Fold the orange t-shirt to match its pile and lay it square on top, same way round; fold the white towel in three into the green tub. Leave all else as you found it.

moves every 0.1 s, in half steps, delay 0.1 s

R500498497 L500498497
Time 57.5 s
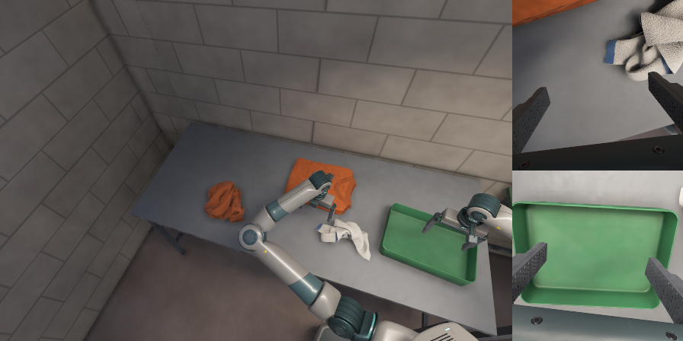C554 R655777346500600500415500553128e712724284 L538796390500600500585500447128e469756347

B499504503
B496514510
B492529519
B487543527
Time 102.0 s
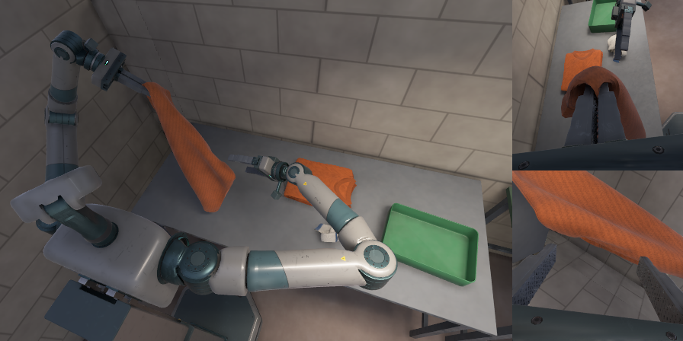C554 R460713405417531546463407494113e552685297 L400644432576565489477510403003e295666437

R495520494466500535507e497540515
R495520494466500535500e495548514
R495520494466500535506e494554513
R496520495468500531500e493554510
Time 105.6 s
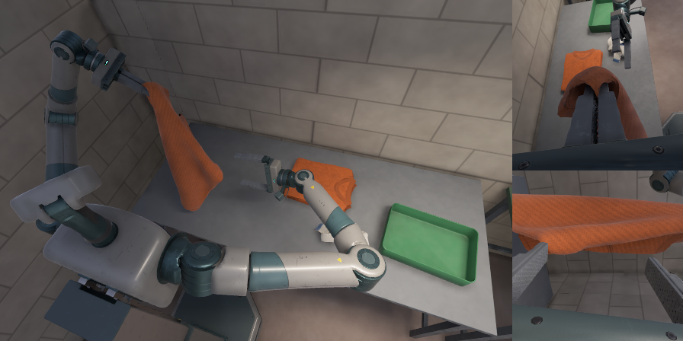C554 R459720404409515538495404527126e550699299 L400644432576565489477510403003e295666437

hold
hold
hold
hold
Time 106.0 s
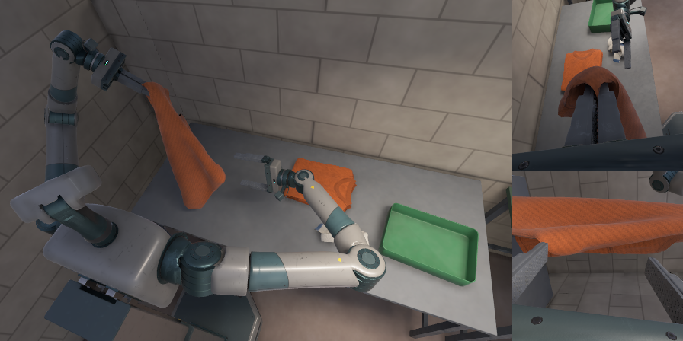C554 R459720404409515538495404527126e550699299 L400644432576565489477510403003e295666437

hold
hold
hold
hold
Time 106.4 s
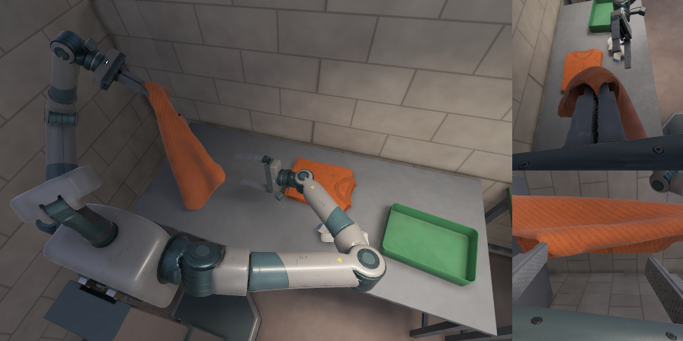C554 R459720404409515538495404527126e550699299 L400644432576565489477510403003e295666437

hold
hold
hold
hold
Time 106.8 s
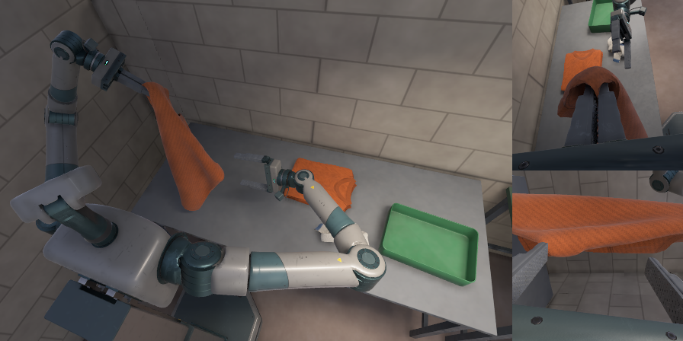C554 R459720404409515538495404527126e550699299 L400644432576565489477510403003e295666437

hold
hold
hold
hold
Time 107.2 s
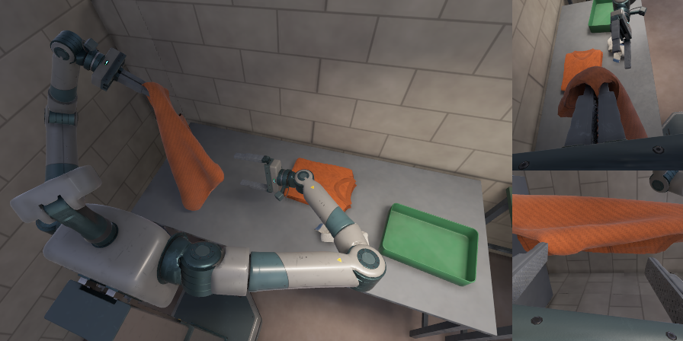C554 R459720404409515538495404527126e550699299 L400644432576565489477510403003e295666437

hold
hold
hold
hold
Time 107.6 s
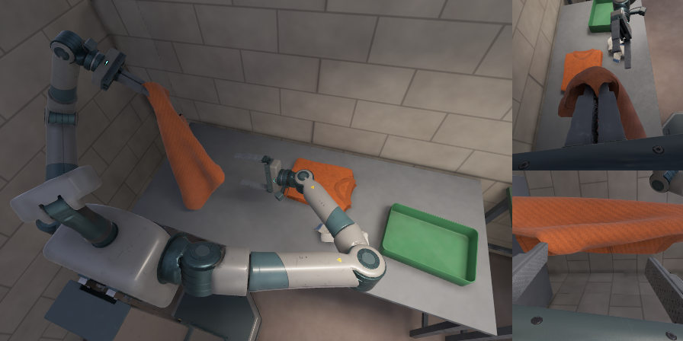C554 R459720404409515538495404527126e550699299 L400644432576565489477510403003e295666437

hold
hold
hold
hold
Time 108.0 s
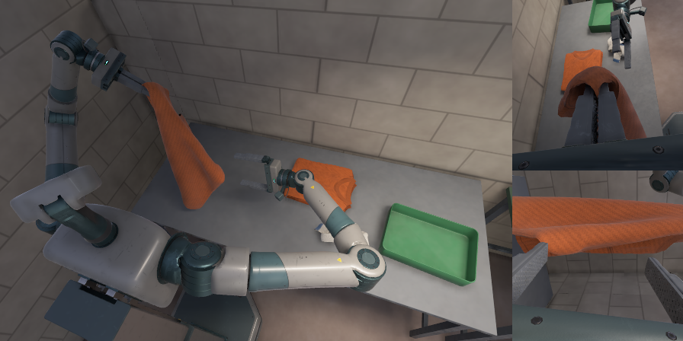C554 R459720404409515538495404527126e550699299 L400644432576565489477510403003e295666437

hold
hold
hold
hold
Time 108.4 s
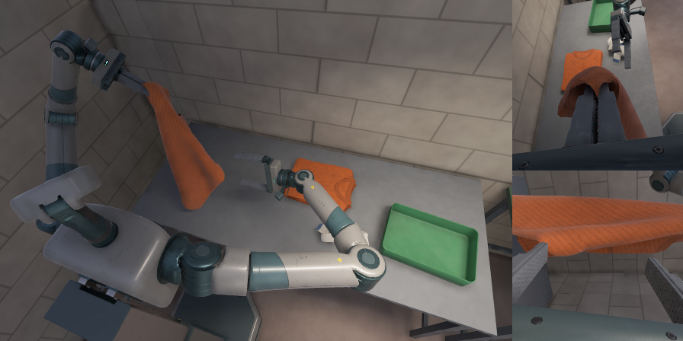C554 R459720404409515538495404527126e550699299 L400644432576565489477510403003e295666437

hold
hold
hold
hold
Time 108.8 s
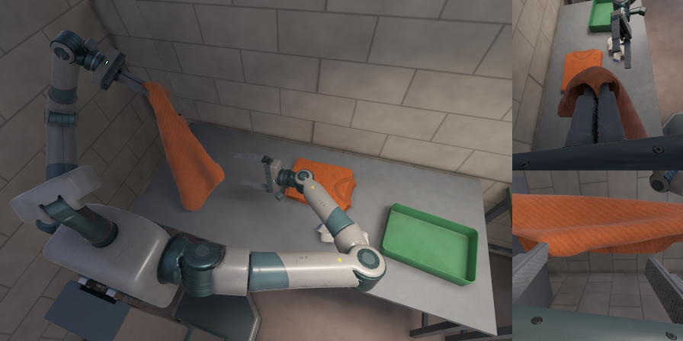C554 R459720404409515538495404527126e550699299 L400644432576565489477510403003e295666437

hold
R498498499496500502500 L497498498501502498500
R496498502492500501500 L496498495504506498500
R492498504485498504500 L495498494507512497500
R490498508479498505496 L494496491511518495500
R487498508473496508500 L494496491513524495500
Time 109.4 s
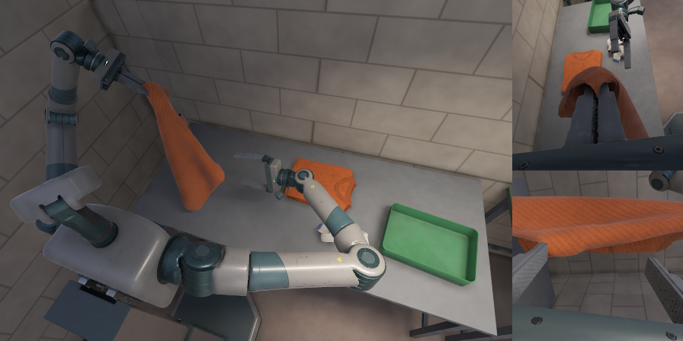C554 R459720405408516537496405531126e550699301 L400644431576564487473512404003e296666438

R488496511470496508495 L492496490517528493500
R486496512465496507500 L494498488517530493500
R485498511464496509497 L492498487519532491500
R485496511463496508500 L492498487519532491500
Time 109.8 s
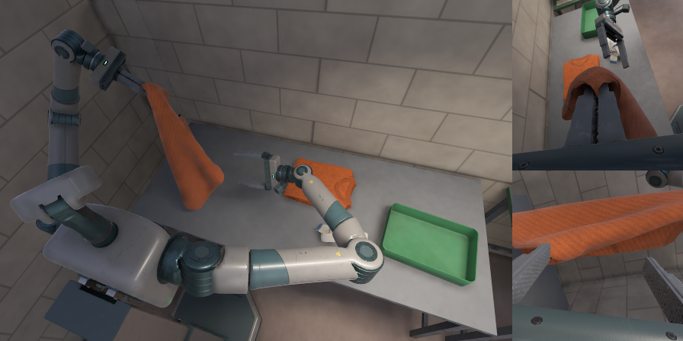C554 R457720407407517532500411546117e550698306 L399644430576563482461521410003e297669439

R485496511461498510497 L492498487520532492500
R485496511463496508500e496490544 L492496487520532492500
R484496513464496509497e495492545 L492496487520532492500
R486496512464496509500e494490547 L492496487519534491500
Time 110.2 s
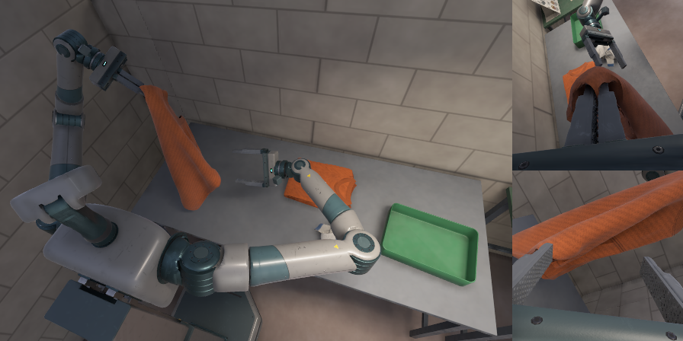C554 R455719409405519526503424565111e549697312 L398643429574562475446533422003e300671440

R485496514464496509497 L492498487519534491500
R486496512463496511500 L491498489519534491500
R485494514463496511497 L489498488520532492500
R485494511461496510500 L490498486520532492500
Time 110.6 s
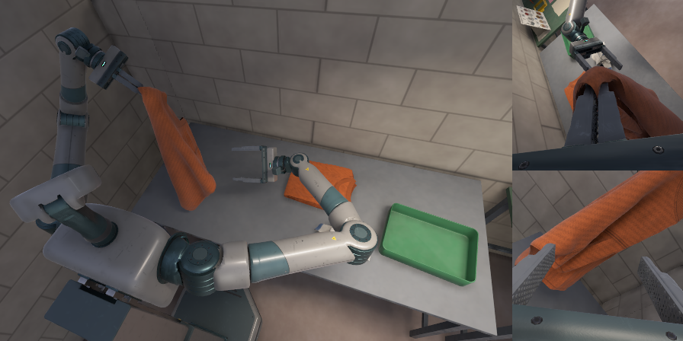C554 R453719411404518521505436577105e548696318 L397644428572562469437542435003e303673441

R485494511463496508497 L490498486520532492500
R485494511463496508500 L492498487517532493500
R486496512464498509497 L491498489517532493500
R485494514464498509500 L491498489517534493500e521502505
